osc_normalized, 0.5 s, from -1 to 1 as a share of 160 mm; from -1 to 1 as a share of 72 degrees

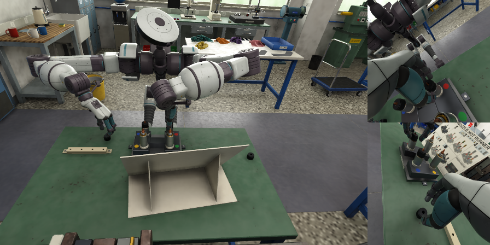R 587 -261 65, 0 0 -100, 64 77 0, 39, tips 21 29 153, 34 88 155, 9 88 154. L 608 56 122, 1 1 -100, 100 -4 1, 38, tips 22 -29 153, 34 -88 154, 9 -88 154. Base. Camera 1422 32 717, -81 9 -58, 7 100 6

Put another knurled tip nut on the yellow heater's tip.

[0.000, 0.000, 0.000, 0.000, 0.000, 0.000, 0.35, 0.000, 0.000, 0.000, 0.000, 0.000, 0.000, 0.000, 0.000, 0.000, -0.013, 0.013, 0.004, 0.003, -0.002, 0.774, 0.34, 0.000, 0.000, 0.000, 0.000, 0.000, 0.000, 0.000, 0.000, 0.000, 0.000, 0.000, 0.000]
